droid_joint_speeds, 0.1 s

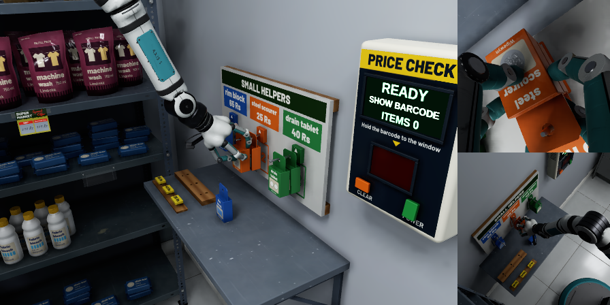R joints 12 64 91 -8 -22 4, 768 -131 218, 71 -9 -69, 69 -9 72, 41, tips 0 -30 144, 33 -10 146, 16 23 144, -16 22 144, -34 -10 146. Torso joints 981. Base. Camera 119 -956 663, 54 74 -40, 80 -60 -3

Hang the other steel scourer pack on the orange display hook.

[-0.02, 0.08, -0.16, 0.00, 0.08, 0.02, 0.76, 0.000, 0.000, 0.000, 0.000, 0.000, 0.000, 0.000, 0.000, 0.000, 0.000, 0.000, 0.000, 0.000, 0.000, 0.000, 0.000, 0.000, 0.000, 0.00]
